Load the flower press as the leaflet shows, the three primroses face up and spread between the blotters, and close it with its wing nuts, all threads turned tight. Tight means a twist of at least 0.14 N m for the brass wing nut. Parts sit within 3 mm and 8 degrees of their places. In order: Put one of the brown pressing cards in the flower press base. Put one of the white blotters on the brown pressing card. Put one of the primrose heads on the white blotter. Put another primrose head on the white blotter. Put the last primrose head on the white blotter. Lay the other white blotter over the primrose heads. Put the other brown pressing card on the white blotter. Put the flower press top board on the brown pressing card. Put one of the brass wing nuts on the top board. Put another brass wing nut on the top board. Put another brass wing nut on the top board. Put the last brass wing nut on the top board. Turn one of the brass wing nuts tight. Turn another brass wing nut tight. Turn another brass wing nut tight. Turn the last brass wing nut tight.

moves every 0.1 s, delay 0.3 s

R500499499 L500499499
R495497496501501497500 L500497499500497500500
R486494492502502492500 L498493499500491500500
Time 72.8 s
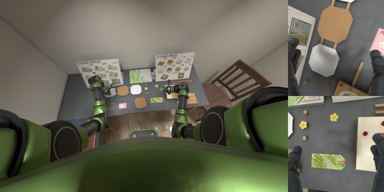C566 R553714365479585548597513520126t500425646i512574647m488574647e559655259 L428714358525589538533529410126t500575645i512426647m488426647e436649272

R473489485502502489500 L497489498500485499500
R459482479501502490500 L495485498500480499500
R449477473500500494500 L495483498501477499500
R442474470499498498500 L494483498501475499500
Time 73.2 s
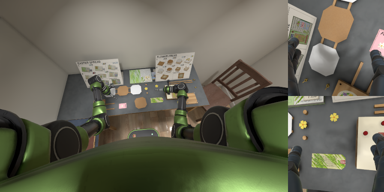C566 R551713364483585549598509519126t500425646i512574647m488574647e559655257 L427713358524589539537529412126t500575645i512426647m488426647e436649271

R440473468497497502500 L494483499500474499500
R439473468496496505500 L495482499500474498500
R439473467496495507500 L495482499500475498500
R438473468496495508500 L495482499501475497500
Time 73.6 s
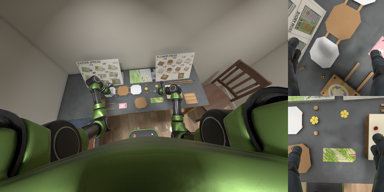C566 R536707356489587549598502518126t500425646i512574647m488574647e557655247 L426708359514588544557529423126t500575645i512426647m488426647e438651267

R440474468495495507500 L494482499501475497500
R442474469495495507500 L494481499501475496500
R450478473496495506500 L494481499501475495500
R461483478497496505500 L495482499501475494500
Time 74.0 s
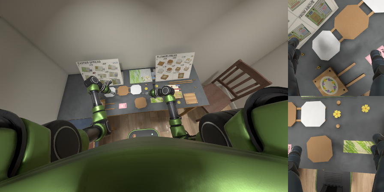C566 R517699346482588545597508522126t500425646i512574647m488574647e559654241 L424703358504588547576528442126t500575645i512426647m488426647e439652262

R474489485 L494482499501475494500
R486494492498498502500 L495481499501476493500
L494481499501476492500
L494481499502476491500
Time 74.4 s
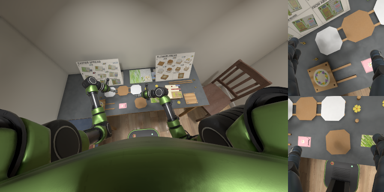C566 R501692339476588540595514526126t500425646i512574647m488574647e561654240 L422697359495588547591524465126t500575645i512426647m488426647e440653259

R500499499 L494482500502476491500
L494482499503476491500
L494482499503477490500
L494482499503477489500
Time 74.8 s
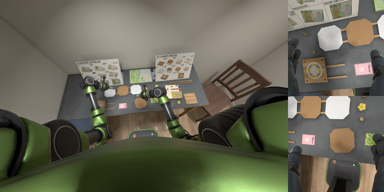C566 R499691337474589538595516527126t500425646i512574647m488574647e561654241 L419692359491588546598516490126t500575645i512426647m488426647e441653256

L494482499503477489500
L493481499503477489500
L494483499503479490500
L495485499503482491500
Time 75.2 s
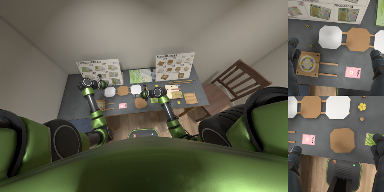C566 R499691337474589538595516527126t500425646i512574647m488574647e561654241 L417687359488588546599505515126t500575645i512426647m488426647e442654254

L497489499502487494500
hold
L499497499501496499500
hold
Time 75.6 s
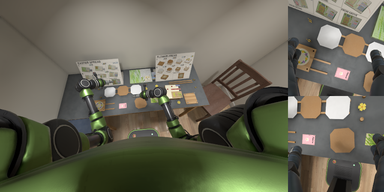C566 R499691338474589538595516527126t500425646i512574647m488574647e561654241 L415682359488588546593494536126t500575645i512426647m488426647e442654252

L500499499
hold
hold
hold
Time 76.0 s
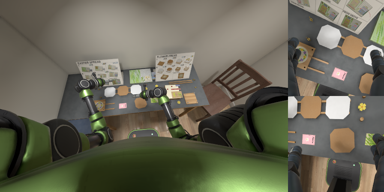C566 R499691338474589538595516527126t500425646i512574647m488574647e561654241 L415681359487588546591492541126t500575645i512426647m488426647e443654251

L501499499
R501499498 L501499498
hold
hold
L501499499
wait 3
R501503499e500504500 L500503499e500504501
R501509499e500510500 L500509499e500510501
R501518499e500519500 L500517499e500519501
R500526499e500525500 L501525499e500525500
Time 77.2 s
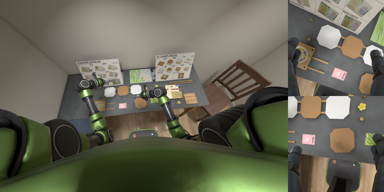C566 R499691337474589538595516527126t500425646i512574647m488574647e561654241 L415680359487588546591492541126t500575645i512426647m488426647e443654250

R500533499e500528499 L501533499e500528499
R500533499e500529499 L501533499e500529499
R501533499e500529499 L501533499e500529499
R501531499e500529500 L501530498e500529500
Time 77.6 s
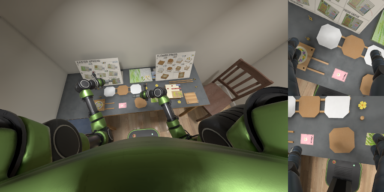C566 R499691337474589538595516527126t500425646i512574647m488574647e561654241 L415681359487588546591492541126t500575645i512426647m488426647e443654251

R501530499e500529500 L501529498e500529500
R500529499e500529500 L500529499e500529501
R500528499e500529500 L500528499e499529501
R500527499e500529500 L500528499e499529501
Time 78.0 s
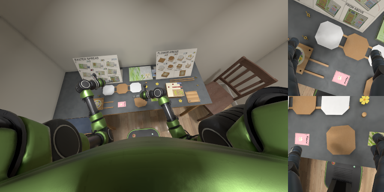C566 R499693337474589538595516527126t500425646i512574647m488574647e561654240 L415682359487588546591492541126t500575645i512426647m488426647e443654250

R501527499e500529500 L500527499e500529501
R501527499e500529500 L501527499e500529501
R501528499e500529500 L501527499e500529501
R500527499e500529500 L501527499e499529501
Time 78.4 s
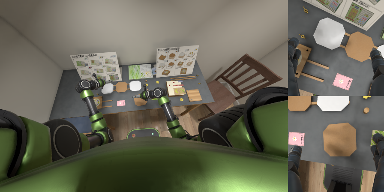C566 R499693337474589538595516527126t500425646i512574647m488574647e561654240 L415682359487588546591492541126t500575645i512426647m488426647e443654250

R500524499e500529501 L500523499e499529502
R500517499e500524501 L500517499e499524502
hold
hold
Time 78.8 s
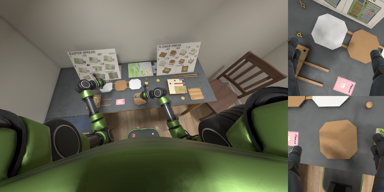C566 R499693337474589538595516527126t500425646i512574647m488574647e561654240 L415682359487588546591492541126t500575645i512426647m488426647e443654250

hold
hold
R499505501496500497500
R496510503491500494500
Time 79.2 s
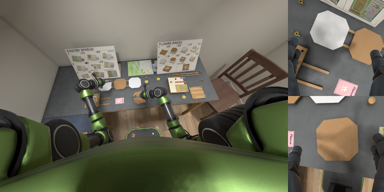C566 R499691337474589538595516527126t500425646i512574647m488574647e561654240 L415680358487588546591492541126t500575645i512426647m488426647e443654250

R493516506485500490500
R492520507482500488500
R491522508480500486500
R491522507479500486500
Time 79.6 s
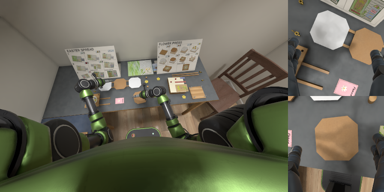C566 R498693338477591534595514527126t500425646i512574647m488574647e560655243 L415680359487588546591492541126t500575645i512426647m488426647e443654251

R492521506481500487500
R493520505483500488500
R495519503488500491500
R497518502
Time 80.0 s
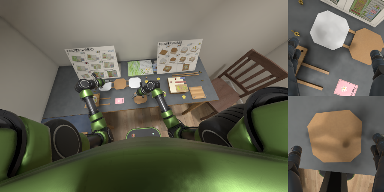C566 R496700340490599514597506524126t500425646i512574647m488574647e555655256 L415680358487588546591492541126t500575645i512426647m488426647e443654250

R499517500
R500515500499500499500
R501511499
hold
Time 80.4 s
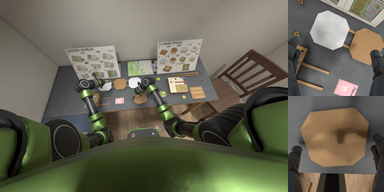C566 R494706340500600501597500524126t500425646i512574647m488574647e550653266 L415680358487588546591492541126t500575645i512426647m488426647e443654250

hold
hold
Rt500504500i500496500m500496500
Rt500505500i500495500m500495500
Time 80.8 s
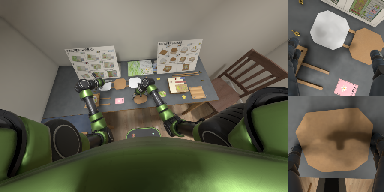C566 R494709341501600500597499524126t500425646i512574647m488574647e549653267 L415680358487588546591492541126t500575645i512426647m488426647e443654250

Rt500505500
Rt500505500i500496500m500496500
Rt500502501i500499501m500499501
Rt500505502i500496501m500496501
Rt500508503i500494502m500494502
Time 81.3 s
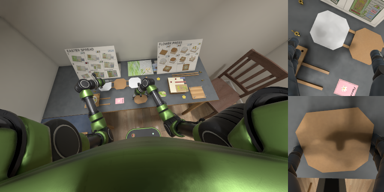C566 R494709341500600500597500524122t500430645i512569647m488569647e549653267 L415680358487588546591492541126t500575645i512426647m488426647e443654250

hold
Rt500508502i500494502m500494502
hold
Ri500493502m500493502
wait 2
R500490499
R502481500500501501500
R511473500503504502500
R524471501506508503500
R539473501509512504500
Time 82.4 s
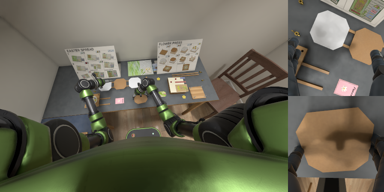C566 R494708341500600500597500524120t500431646i512568647m488568647e549653267 L415680358487588546591492541126t500575645i512426647m488426647e443654250

R550474502512516506500
R556476503514518506500
R559476503515519507500
R559477503515520506500
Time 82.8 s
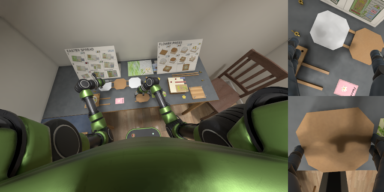C566 R502700341497600506599502516120t500431646i512568647m488568647e552654262 L415681358487588546591492541126t500575645i512426647m488426647e443654250

R560477503515520506500
R561479503514520506500
R563480504513521506500
R565483504512522505500
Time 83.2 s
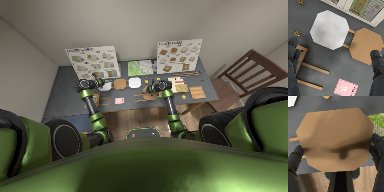C566 R519693343492597522600509496120t500431646i512568647m488568647e558655248 L415680358487588546591492541126t500575645i512426647m488426647e443654250

R567486504510523504500
R570489505508524503500
R572492505507524502500
R573495506505525502500
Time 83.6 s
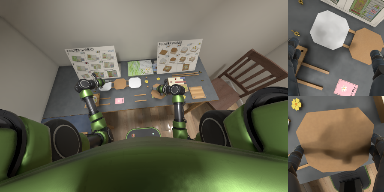C566 R538687345493593537596517476120t500431646i512568647m488568647e557654236 L415680359487588546591492541126t500575645i512426647m488426647e443654251

R574498506503525501500
R575499506502526501500
R575501506501526501500
R575501507500525502500
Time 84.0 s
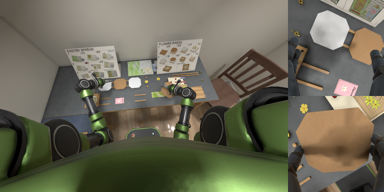C566 R561684347500590545586523454120t500431646i512568647m488568647e552653232 L415680359487588546591492541126t500575645i512426647m488426647e443654251

R575502507499525502500
R575504507497524503500
R575506507495524504500
R575509508493522505500
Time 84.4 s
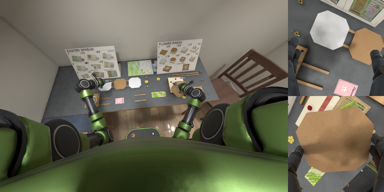C566 R584684349510589544570525433120t500431646i512568647m488568647e550654237 L415680359487588546591492541126t500575645i512426647m488426647e443654251

R574511508490521506500
R573513508488520508500
R571515508486519509500
R570516507485518510500
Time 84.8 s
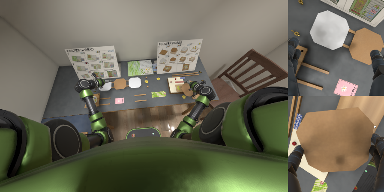C566 R607686351515592536550524417120t500431646i512568647m488568647e555655247 L415680359487588546591492541126t500575645i512426647m488426647e443654251

R569517507484517511500
R567517507485516511500
R563516506486515510500
R552512504488512508500
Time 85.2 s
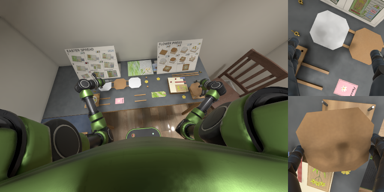C566 R629692354511597520530515406120t500431646i512568647m488568647e567654262 L415680358487588546591492541126t500575645i512426647m488426647e442654250

R538508503491509506500
R523504501494506504500
hold
hold
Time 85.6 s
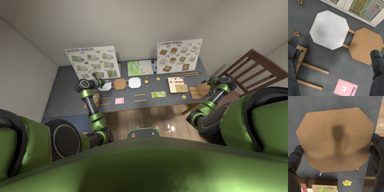C566 R647697355502600504515503401120t500431646i512568647m488568647e584647276 L415680358487588546591492541126t500575645i512426647m488426647e442654250

hold
hold
hold
hold
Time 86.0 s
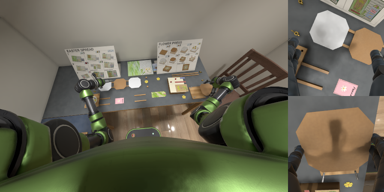C566 R651698356499600500511500401120t500431646i512568647m488568647e590644280 L415680358487588546591492541126t500575645i512426647m488426647e442654250

hold
R499499500
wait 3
R491499498
R483499497
R476500496
R472500496
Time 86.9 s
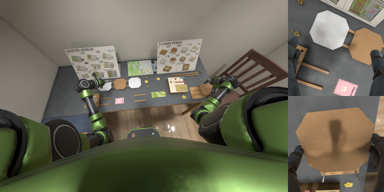C566 R651698356499600500511500401120t500431646i512568647m488568647e590644280 L415680358487588546591492541126t500575645i512426647m488426647e442654250

R471500496501500499500
R470500495
R470500495
R472500496
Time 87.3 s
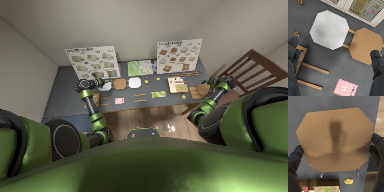C566 R645698355499600500511500401120t500431646i512568647m488568647e586646278 L415680358487588546591492541126t500575645i512426647m488426647e442654250

R479503497
R486506498
R493510498
R497513499
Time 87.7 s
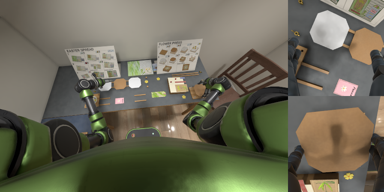C566 R636699354500600500511500401120t500431646i512568647m488568647e579649274 L415680358487588546591492541126t500575645i512426647m488426647e442654250

R499518499
R499520499
R500519499
R499515499
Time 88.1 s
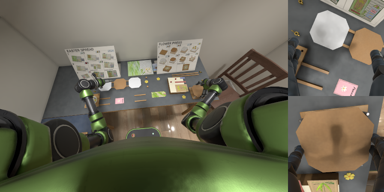C566 R633702354500600500511500401120t500431646i512568647m488568647e577650272 L415680358487588546591492541126t500575645i512426647m488426647e442654250

hold
Rt500505501i500495501m500495501
R500502499t500502501i500498501m500498501
Rt500499500i500501500m500501500
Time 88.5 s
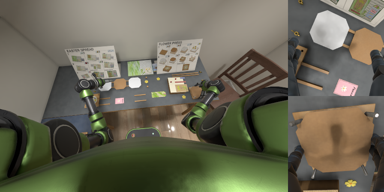C566 R633708354500600500511500401120t500431646i512569647m488569647e577650272 L415680358487588546591492541126t500575645i512426647m488426647e442654250

Rt500498500i500502500m500502500
Rt500497500i500502500m500502500
Rt500497501 L500499499
Rt500498500i500501501m500501501
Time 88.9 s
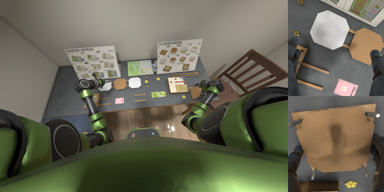C566 R634708354500600500511500401123t500430646i512571647m488571647e577650273 L415680358487588546591492541126t500575645i512426647m488426647e443654250

Ri500500501m500500501
hold
Rt500499500i500500499
Ri500501500m500501500
Ri500501500
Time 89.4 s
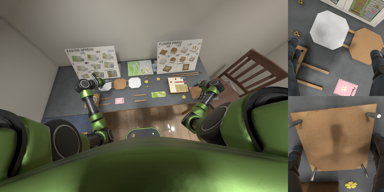C566 R633708354500600500511500401126t500426646i512573647m488573647e577650272 L415680358487588546591492541126t500575645i512426647m488426647e442654250

hold
R499499499
hold
R499497499
R500489499
R500480499
R500469499
R498463499
R493461500501498499500
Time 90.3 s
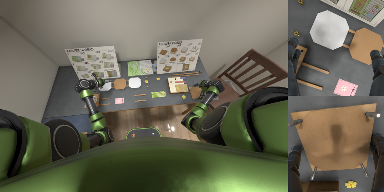C566 R633708354500600500511500401126t500425646i512574647m488574647e577650272 L415680358487588546591492541126t500575645i512426647m488426647e442654250

R485462501503496498500
R470468502507491496500
R455473503511487494500
R443477504514483492500
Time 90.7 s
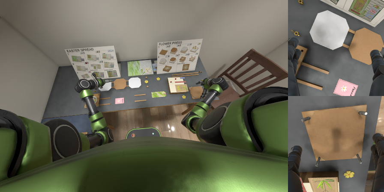C566 R633698354501600501511501401126t500425646i512574647m488574647e577650272 L415680358487588546591492541126t500575645i512426647m488426647e442654250

R438479504516481491500
R436480504516481491500
R436481504516481492500
R435482505516480492500
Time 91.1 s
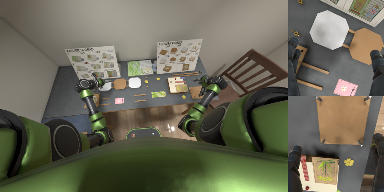C566 R622689355506599510523509403126t500425646i512574647m488574647e570653266 L415680358487588546591492541126t500575645i512426647m488426647e442654250

R433483505515479493500
R430485506513479493500
R427488506512478494500
R424491507509477495500
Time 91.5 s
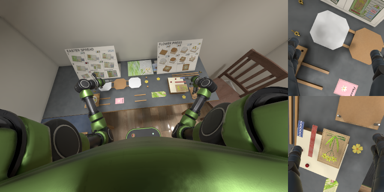C566 R603683358511595529543521412126t500425646i512574647m488574647e560655255 L415680358487588546591492541126t500575645i512426647m488426647e443654250

R424494507507477497500
R423496508505476497500
R423498508503476498500
R423499508502476498500
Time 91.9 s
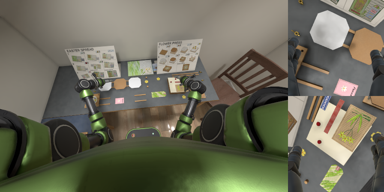C566 R580679360510590543564527428126t500425646i512574647m488574647e555655246 L415680359487588546591492541126t500575645i512426647m488426647e443654250

R423500508501476498500
R423500509501476498500
R423500509501476498500
R423500509501476498500
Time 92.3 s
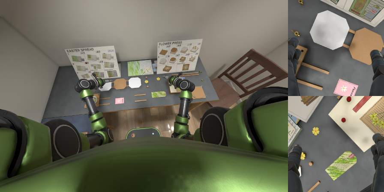C566 R556678363502587548580527447126t500425646i512574647m488574647e556655244 L415680359487588546591492541126t500575645i512426647m488426647e443654250

R423500509501476498500
R423500509501476498500
R423502508501477498500
R424505509502477498500
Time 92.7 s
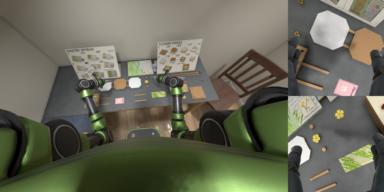C566 R533678366492587549592525469126t500425646i512574647m488574647e557655250 L415680359487588546591492541126t500575645i512426647m488426647e443654250

R426511508502478498500
R433522508502480499500
R442532506502483499500
R458535504502488500500
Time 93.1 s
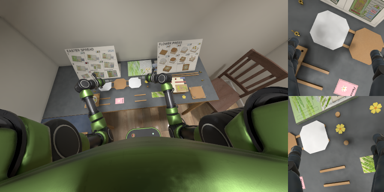C566 R509679369483587547597523493126t500425646i512574647m488574647e555654260 L415680358487588546591492541126t500575645i512426647m488426647e443654250

R472531502502492501500
R486521501
R494511500501498501500
hold
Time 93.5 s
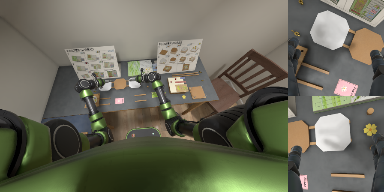C566 R489687371476586545597521513126t500425646i512574647m488574647e551653268 L415680358487588546591492541126t500575645i512426647m488426647e443654250

hold
hold
hold
hold
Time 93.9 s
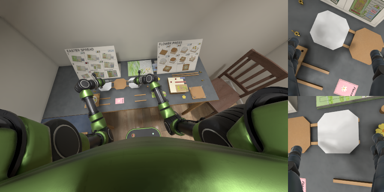C566 R485692371474585545596521516126t500425646i512574647m488574647e550653269 L415680358487588546591492541126t500575645i512426647m488426647e443654250

hold
R502499499
hold
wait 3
R499503503496500497500
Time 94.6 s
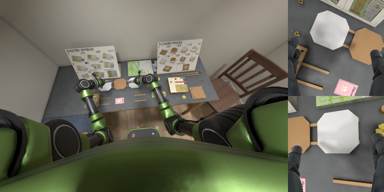C566 R486692371473585545596521516126t500425646i512574647m488574647e550653269 L415680358487588546591492541126t500575645i512426647m488426647e443654250

R497507507491500495500
R494511512486500492500
R492514515483500490500
R491515516481500488500
R491516516480500488500
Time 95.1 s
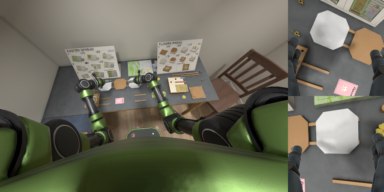C566 R485693373476588541597519515126t500425646i512574647m488574647e549652272 L415680358487588546591492541126t500575645i512426647m488426647e443654250

R491516516480500488500
R492515515480500488500
R493515514482500489500
R494514511486501491500
